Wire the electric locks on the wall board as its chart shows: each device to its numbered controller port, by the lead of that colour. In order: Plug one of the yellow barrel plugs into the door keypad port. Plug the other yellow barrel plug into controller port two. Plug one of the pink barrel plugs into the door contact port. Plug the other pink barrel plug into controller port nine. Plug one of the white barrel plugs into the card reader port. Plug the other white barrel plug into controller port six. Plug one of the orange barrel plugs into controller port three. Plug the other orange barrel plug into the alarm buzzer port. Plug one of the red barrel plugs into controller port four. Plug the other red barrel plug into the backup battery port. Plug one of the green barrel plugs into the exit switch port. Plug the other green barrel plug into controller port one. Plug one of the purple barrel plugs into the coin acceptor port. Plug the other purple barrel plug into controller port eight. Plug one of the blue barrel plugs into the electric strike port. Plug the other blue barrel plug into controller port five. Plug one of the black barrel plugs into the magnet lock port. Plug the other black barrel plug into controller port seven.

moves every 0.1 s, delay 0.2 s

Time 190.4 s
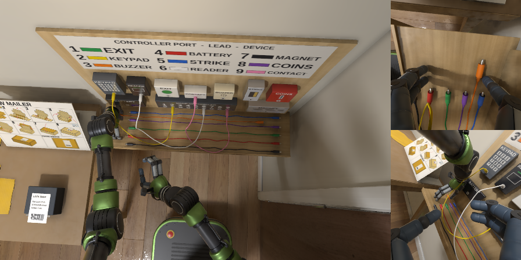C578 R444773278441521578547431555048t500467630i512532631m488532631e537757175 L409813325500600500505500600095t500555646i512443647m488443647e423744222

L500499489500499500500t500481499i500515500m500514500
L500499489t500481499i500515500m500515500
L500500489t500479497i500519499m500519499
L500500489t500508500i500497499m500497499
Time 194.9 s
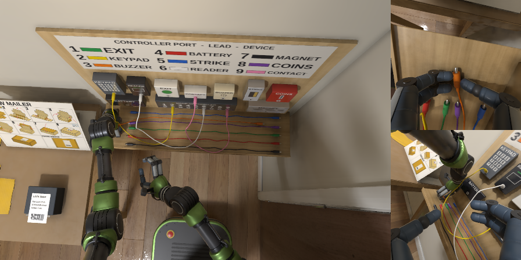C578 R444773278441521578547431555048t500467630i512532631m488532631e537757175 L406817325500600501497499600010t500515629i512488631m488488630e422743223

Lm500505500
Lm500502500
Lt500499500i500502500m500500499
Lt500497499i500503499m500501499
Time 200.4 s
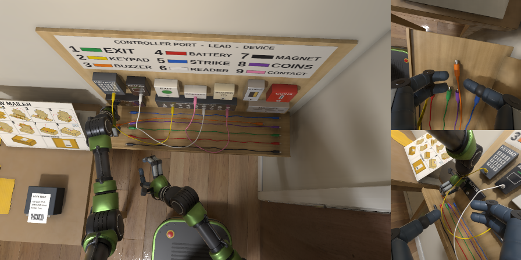C578 R444773278441521578547431555048t500467630i512532631m488532631e537757175 L406810325500600499497501600023t500521630i512480630m488480631e422743223

L501512499
L501512499
L501510499
hold
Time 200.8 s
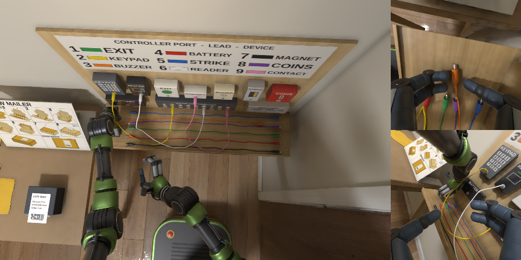C578 R444773278441521578547431555048t500467630i512532631m488532631e537757175 L406815325500600500497500600023t500521630i512480630m488480631e422743224

hold
hold
Lt500501501
Lt500496500i500505500m500505500
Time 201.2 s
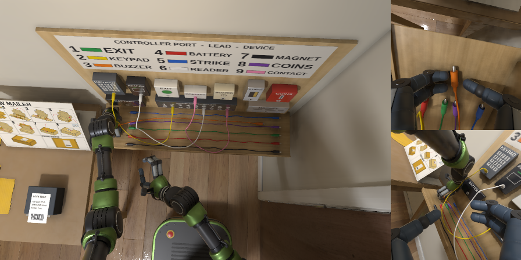C578 R444773278441521578547431555048t500467630i512532631m488532631e537757175 L406817325500600500497500600023t500520629i512480630m488480631e422742225

hold
Lt500496500m500505500
Lt500496501i500505500m500505500
Lt500496501i500505500m500505500
L500501497t500496501i500505500m500505500
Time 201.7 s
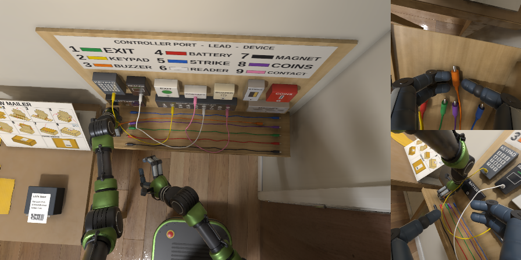C578 R444773278441521578547431555048t500467630i512532631m488532631e537757175 L407817326500600500497500600014t500516629i512485630m488485631e422742225

Lt500501500i500500501m500505500
Lt500501500i500499500m500505500
Lm500505500
Lt500498500i500502499m500500499
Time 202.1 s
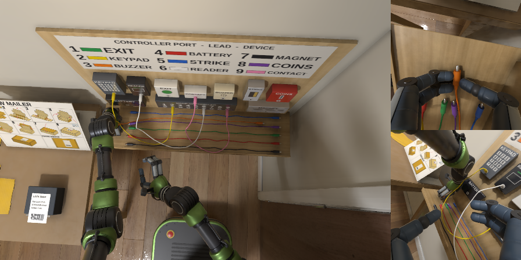C578 R444773278441521578547431555048t500467630i512532631m488532631e537757175 L406817326500600500497500600008t500514629i512488631m488490631e422742225

Lt500496498i500504498m500500498
hold
Lt500497499i500503499m500501499
hold
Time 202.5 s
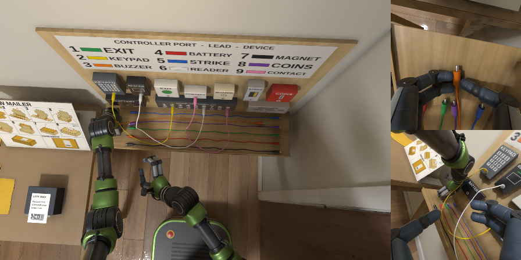C578 R444773278441521578547431555048t500467630i512532631m488532631e537757175 L406817326500600500497500600007t500514629i512488631m488492630e422742225

L501498498
L501495497
L501491497
L500488498
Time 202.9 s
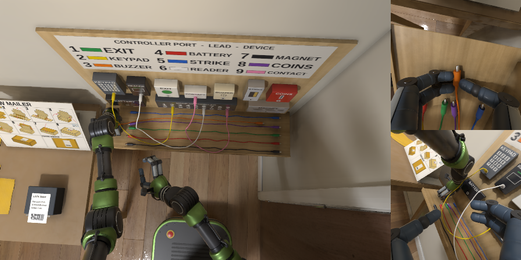C578 R444773278441521578547431555048t500467630i512532631m488532631e537757175 L406817325500600500497500600006t500514628i512489630m488492630e422742225

L500484496500501502500
L499480492500502505500
L499475488501504508500
L498471484501506511500
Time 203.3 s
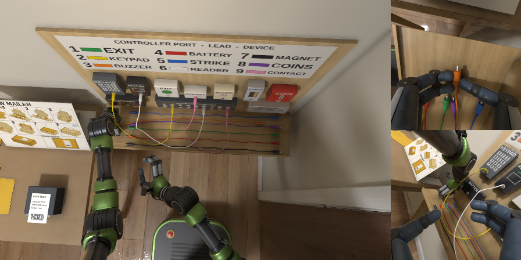C578 R444773278441521578547431555048t500467630i512532631m488532631e537757175 L406813325499600500497500600006t500513629i512489631m488492630e423744222

L498469481501507513500
L497468480501507514500
L497469480501507514500
L498469481501507514500
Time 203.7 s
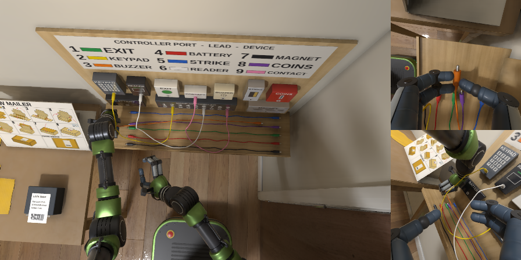C578 R444773278441521578547431555048t500467630i512532631m488532631e537757175 L405805320488599501503499600006t500513629i512489631m488492630e425747216

L497469481500507514500
L497469481500506514500
L498467481501506513500
L498465482502506513500
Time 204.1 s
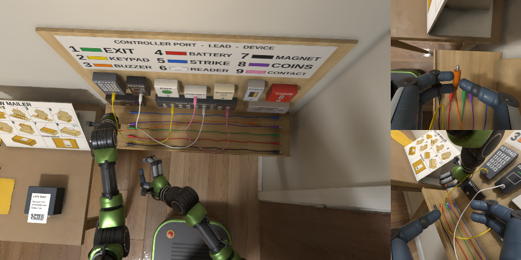C578 R444773278441521578547431555048t500467630i512532631m488532631e537757175 L404793313471596504513499599006t500513629i512489631m488492630e428751207

L499462483503504513500
L500456487504502512500
L501452490505500512500
L501449491506500511500
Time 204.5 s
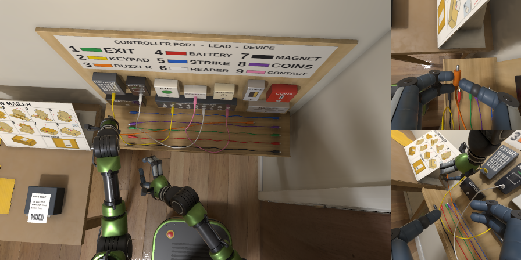C578 R444773278441521578547431555048t500467630i512532631m488532631e537757175 L403783308459591508518499598006t500513629i512489631m488492630e429753203

L501449491506500511500
L501448491506500511500
L501448491506499511500
L501448491506499512500
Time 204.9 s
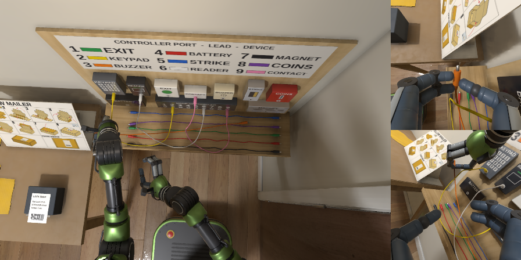C578 R444773278441521578547431555048t500467630i512532631m488532631e537757175 L403765305446583515519495598006t500513629i512489631m488492630e431754200

L501448491506499512500
L501449492507500511500
L501449491507500511500
L501449491507500511500
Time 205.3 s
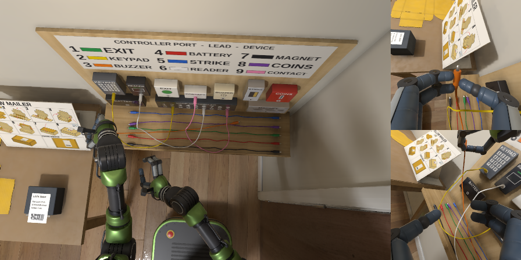C578 R444773278441521578547431555048t500467630i512532631m488532631e537757175 L402747303435573520520490598006t500513629i512489631m488492630e432754201

L501448491506499512500
L501448492506499511500
L501457493505499509500
L500474495m500502499
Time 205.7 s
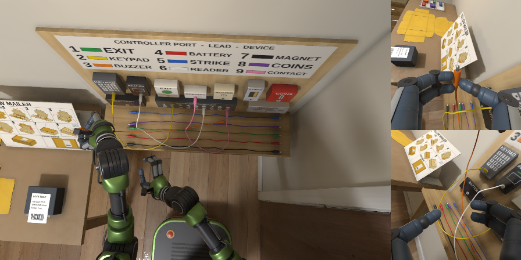C578 R444773278441521578547431555048t500467630i512532631m488532631e537757175 L402732301428564525521486597006t500513629i512489631m488492630e434753203

hold
L500496498501500501500
hold
hold
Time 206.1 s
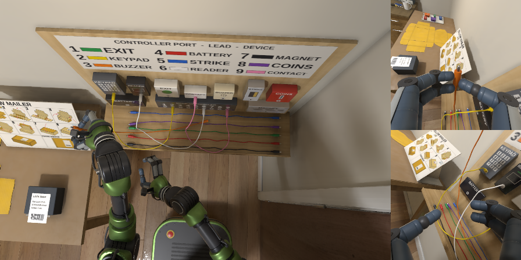C578 R444773278441521578547431555048t500467630i512532631m488532631e537757175 L402721299423557527522484596006t500513629i512489631m488492630e435752205

hold
hold
hold
hold
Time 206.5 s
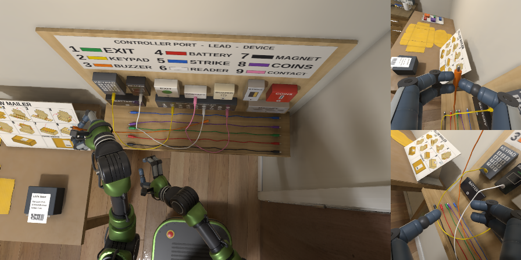C578 R444773278441521578547431555048t500467630i512532631m488532631e537757175 L402721299422557528522483596006t500513629i512489631m488492630e435752205

hold
hold
hold
hold
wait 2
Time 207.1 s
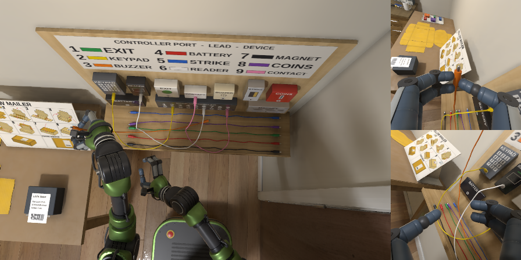C578 R444773278441521578547431555048t500467630i512532631m488532631e537757175 L402721299422557528522483596006t500513629i512489631m488492630e435752205

hold
hold
hold
hold
R499498500500500501500
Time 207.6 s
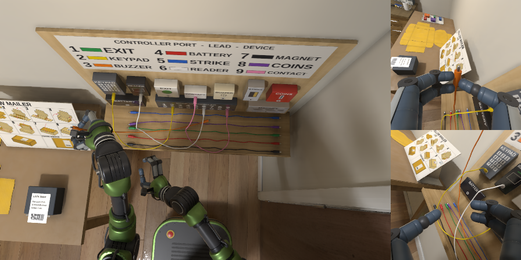C578 R444773278441521578547431555048t500467630i512532631m488532631e537757175 L402721299423557528522483596006t500513629i512489631m488492630e435752205

R490489507498499503500
R480478514497499506500
R472470520496498508500
R468468522495498509500
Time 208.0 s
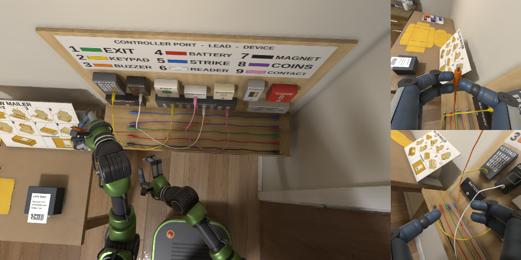C578 R443773278440521578548432555048t500467630i512532631m488532631e536757175 L402721299422557528522483596006t500513629i512489631m488492630e435752205

R468466523495498509500
R468467523495498508500
R468469523495498508500
R469474525496498507500
